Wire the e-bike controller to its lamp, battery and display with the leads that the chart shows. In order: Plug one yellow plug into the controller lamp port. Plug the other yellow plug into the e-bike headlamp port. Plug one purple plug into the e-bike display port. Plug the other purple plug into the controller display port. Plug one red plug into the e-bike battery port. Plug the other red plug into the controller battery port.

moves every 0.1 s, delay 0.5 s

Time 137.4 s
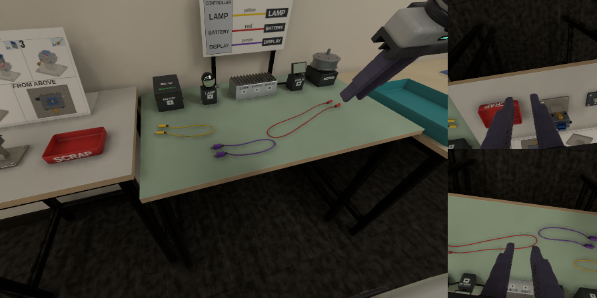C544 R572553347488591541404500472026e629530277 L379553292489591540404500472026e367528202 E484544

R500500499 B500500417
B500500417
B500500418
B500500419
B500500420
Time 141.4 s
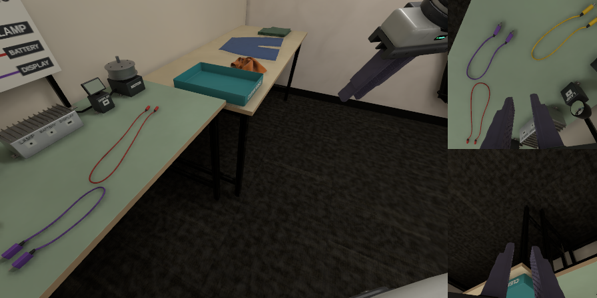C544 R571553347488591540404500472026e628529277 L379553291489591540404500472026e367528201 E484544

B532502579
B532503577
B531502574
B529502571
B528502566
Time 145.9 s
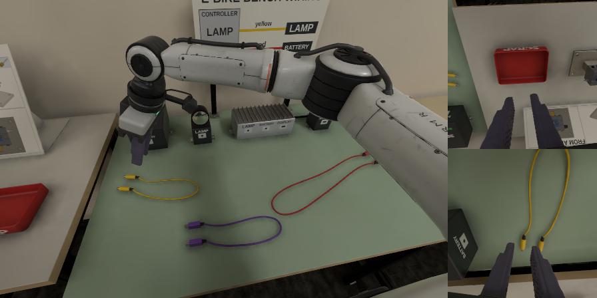C544 R440595335464593501493498400026e534535314 L379552292489591540404500472026e367528202 E484544

hold
hold
R500510502
R500520503501501500500
R500524502
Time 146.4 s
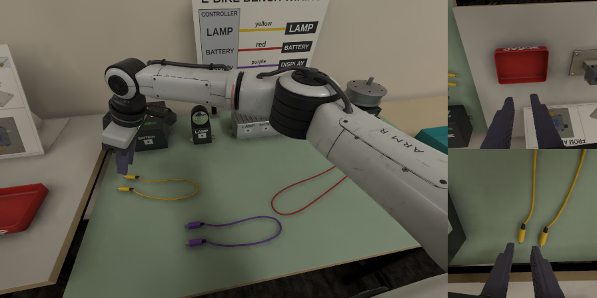C544 R433600335463593501495499400026e530538313 L379552292488591540404500472026e367528202 E484544

R500523501
R500516501
R500509500
hold
hold
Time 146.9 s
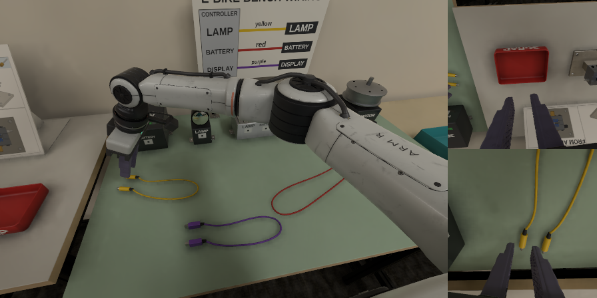C544 R433607336463593502494500400026e530542313 L379552292489591540404500472026e367528202 E484544

R500500500501500500474
hold
hold
hold
hold
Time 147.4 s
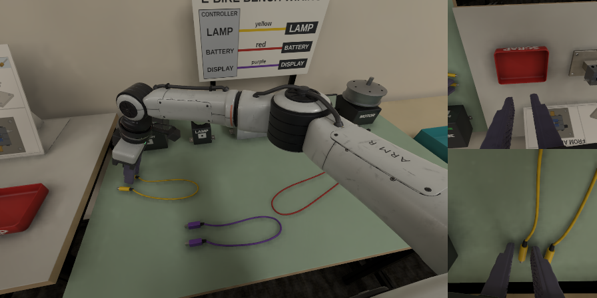C544 R433612336463593502494500400026e529545312 L379552292489591540404500472026e367528202 E484544

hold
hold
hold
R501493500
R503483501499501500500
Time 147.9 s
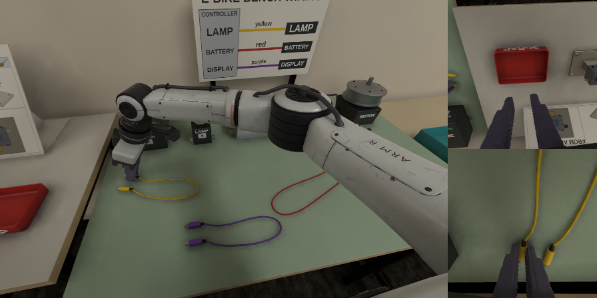C544 R433612336463593503494501400010e530544312 L379552292489591540404500472026e367528202 E484544

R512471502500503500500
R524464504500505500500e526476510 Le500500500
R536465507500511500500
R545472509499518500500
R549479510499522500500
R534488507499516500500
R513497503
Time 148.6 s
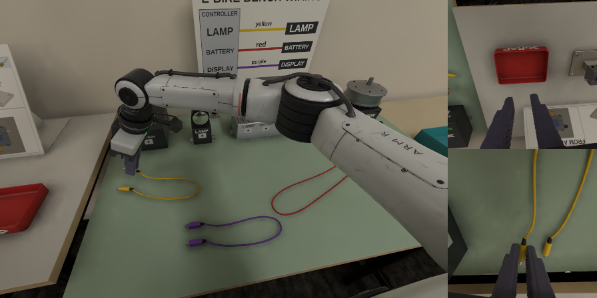C544 R437603337463593505491501400012e533541314 L379552292489591540404500472026e367528202 E484544

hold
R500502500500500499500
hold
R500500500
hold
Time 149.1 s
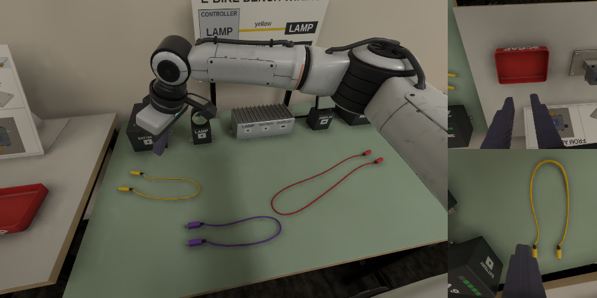C544 R457591341464592515463501407000e554531318 L379552292489591540404500472026e367528202 E484544

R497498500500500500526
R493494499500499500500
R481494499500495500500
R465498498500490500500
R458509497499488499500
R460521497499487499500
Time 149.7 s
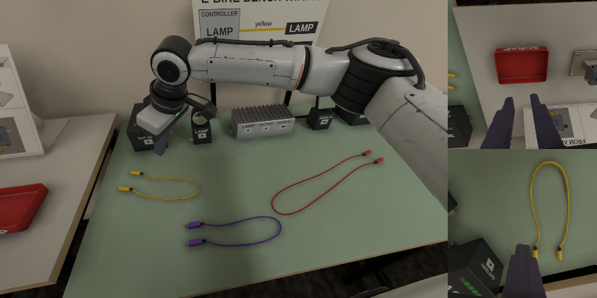C544 R457591341465593515463501407000e554531318 L379552292489591540404500472026e367528202 E484544

R471525498500489500500
R486521499
R496514501501499501500
R499506501
hold
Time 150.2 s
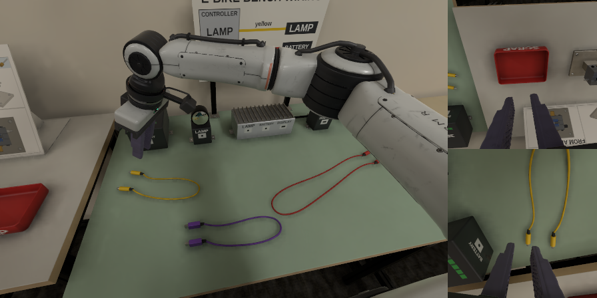C544 R443591340465593509475500403026e540533316 L379552292488591540404500472026e367528202 E484544

R500500500
hold
R500506500
R500516500e499505500
R500523500e498508500
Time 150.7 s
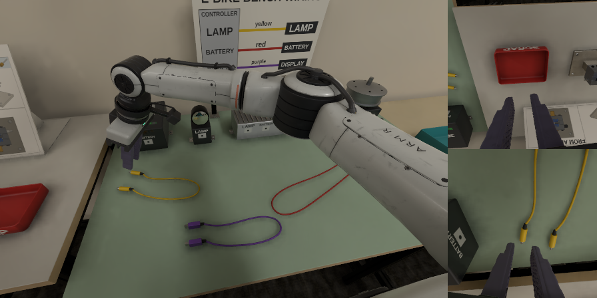C544 R435600339464593505485500401026e532539313 L379552292489591540404500472026e367528202 E484544

R500524500
R500520500500499500500
R500511501
R500505500
R500502500
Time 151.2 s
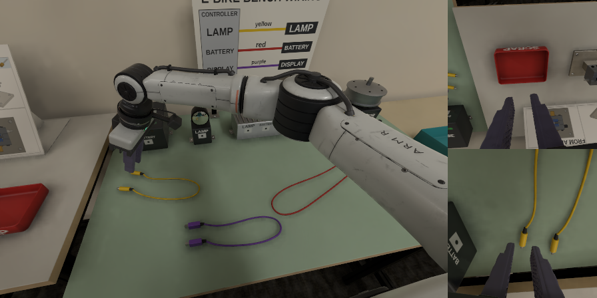C544 R435605340464593506485500401026e532540313 L379552292489591540404500472026e367528202 E484544

hold
R500500500500500500474
hold
hold
hold
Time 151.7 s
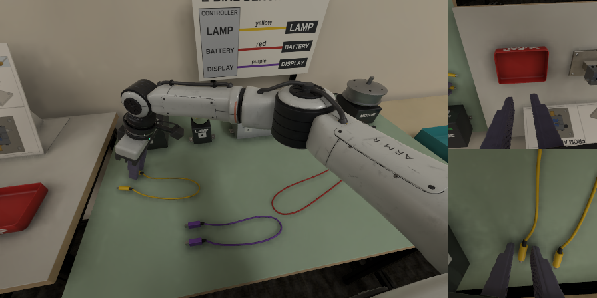C544 R435612340464593505486500401026e531543313 L379551292489591540404500472026e367528202 E484544

hold
hold
hold
hold
R501492500
R504482500500501500500
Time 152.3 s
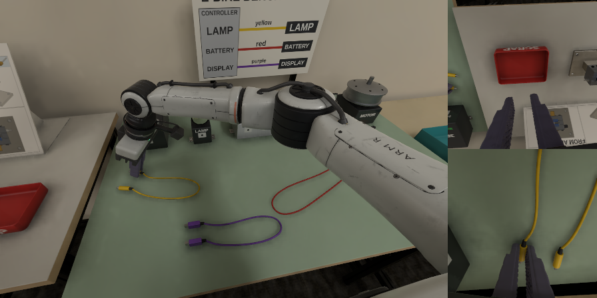C544 R435612340464593505486500401010e531544313 L379551292489591540404500472026e367528202 E484544

R514470502500503500500
R527462504500506500500
R540463506500514500500e540475511
R549471508500520500500e548474508
R554479510500523500500e549481505
R557486511499525499500e548488501
R558489512499525500500e546488498
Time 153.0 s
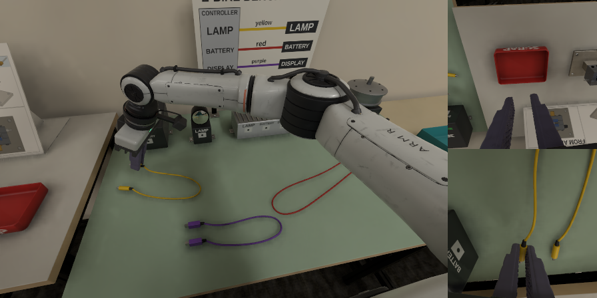C544 R440602340464593507482501402010e535540315 L379551292489591540404500472026e367528202 E484544

R559495513499525500500
R559498515500525499500
R559501515500525499500
R558504516500525500500e538499490
R558507518500524500500e534500489
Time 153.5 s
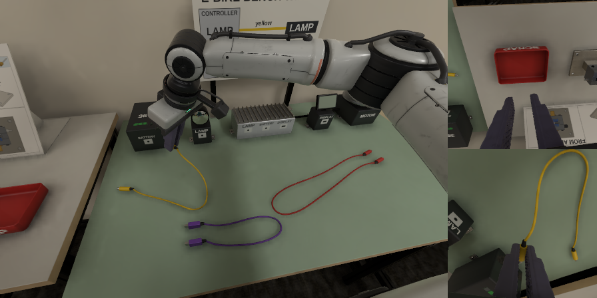C544 R468588345469592522445501417010e560528318 L379551292489591540404500472026e367527202 E484544

R556512521500524499500e528504490
R552517524500523499500e523507491
R544523527501517499500
R533526529501511500500
R519522524
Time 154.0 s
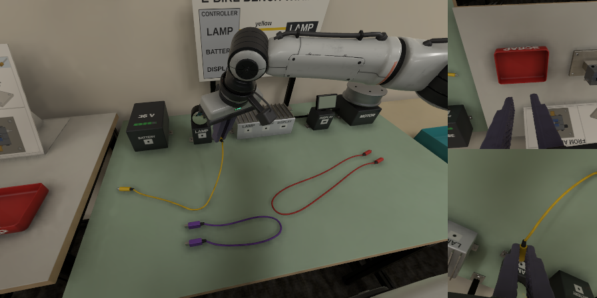C544 R503590355483592535410500455010e588527313 L379552292489591540404500472026e367528202 E484544

R506515516
R500507508
hold
hold
hold
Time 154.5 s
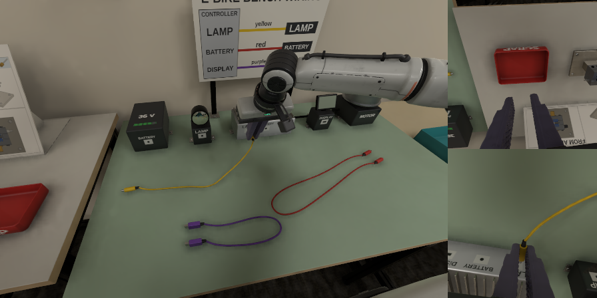C544 R524601369493592538402500482010e596533310 L379552292489591540404500472026e367528202 E484544

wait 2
R498501502499501500500
R496503505
R496503506
R498501506
R499500506
